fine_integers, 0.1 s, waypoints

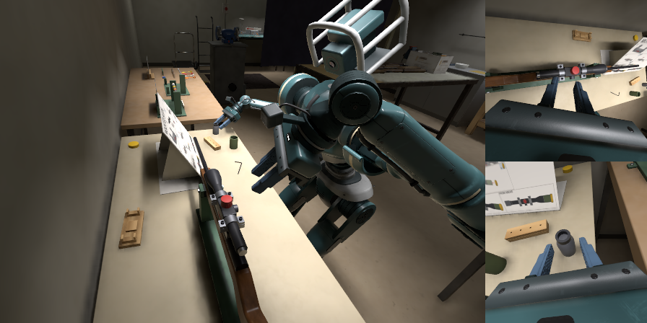R 297 -583 48, 82 20 -54, 24 -97 0, 50. L 458 310 361, 42 -35 -84, -33 -92 21, 30. Base. Camera 622 625 629, -31 -77 -55, -94 33 7
29724,-58291,4847,-26355,-3220,-14475,5006,45764,30970,36095,27295,-3938,7014,3029,0,0,0

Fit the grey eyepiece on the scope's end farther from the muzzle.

31098,-57869,3348,-26234,-3271,-14482,5006,45761,30977,36091,27352,-3934,6989,3029,-57,-64,0
